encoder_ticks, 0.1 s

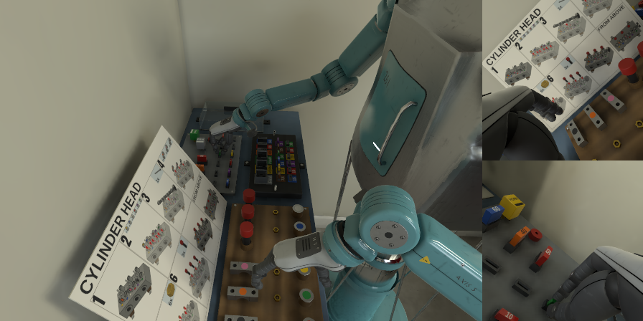R joints 19 27 -33 88 3 -54 44, 511 -241 23, 10 -1 -100, 99 -10 10, 0, tips 15 37 125, 17 55 126, 6 43 75. L joints -20 28 1 144 15 -82 22, 306 274 147, -3 0 -100, -100 0 3, 96, tips 15 12 123, 21 -106 124, 4 -106 125. Torso joints 416. Base. Camera 374 547 647, 6 -76 -64, -100 -8 0
2259,2352,1672,3049,2079,1439,2547,0,15,37,125,17,55,126,6,43,75,1819,2369,2063,3685,2224,1110,2297,96,15,12,123,21,-106,124,4,-106,125,416,0,0,2048

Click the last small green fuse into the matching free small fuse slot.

2259,2352,1672,3049,2080,1439,2547,0,16,43,123,18,48,123,6,43,73,1819,2369,2062,3685,2224,1110,2297,96,15,12,123,21,-106,124,4,-106,125,416,0,0,2048
